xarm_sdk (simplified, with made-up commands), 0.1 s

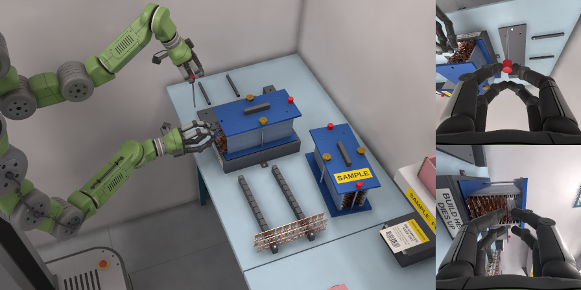R 636 37 144, 100 0 0, 0 -2 100, 8, tips 19 -12 145, 18 12 146, -18 12 146, -18 -12 146. L 654 212 250, 41 -7 -91, 17 99 0, 12, tips 18 12 146, 18 -16 146, -18 -6 146, -18 4 146. Base. Camera 354 -950 1278, 20 62 -76, 94 -33 -3
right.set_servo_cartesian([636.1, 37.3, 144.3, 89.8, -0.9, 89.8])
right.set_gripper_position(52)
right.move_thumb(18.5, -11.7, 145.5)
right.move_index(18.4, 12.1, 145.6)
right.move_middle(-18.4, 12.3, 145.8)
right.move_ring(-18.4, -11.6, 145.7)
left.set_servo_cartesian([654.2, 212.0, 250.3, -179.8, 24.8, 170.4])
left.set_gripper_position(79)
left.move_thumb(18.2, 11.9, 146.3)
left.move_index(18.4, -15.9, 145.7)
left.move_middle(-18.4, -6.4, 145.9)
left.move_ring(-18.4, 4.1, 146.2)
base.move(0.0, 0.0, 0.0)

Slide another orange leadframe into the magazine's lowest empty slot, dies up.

right.set_servo_cartesian([621.6, -3.1, 135.1, 87.6, -12.2, 88.1])
right.set_gripper_position(76)
right.move_thumb(18.5, -13.2, 146.1)
right.move_index(18.4, 13.8, 146.4)
right.move_middle(-18.4, 12.7, 145.9)
right.move_ring(-18.4, -12.9, 146.5)
left.set_servo_cartesian([653.8, 211.8, 250.7, -179.8, 24.8, 170.3])
left.set_gripper_position(0)
left.move_thumb(18.1, -1.1, 140.3)
left.move_index(19.4, 3.2, 137.7)
left.move_middle(-18.4, 12.0, 136.5)
left.move_ring(-18.4, -15.2, 135.6)
base.move(0.1, 0.0, 0.0)
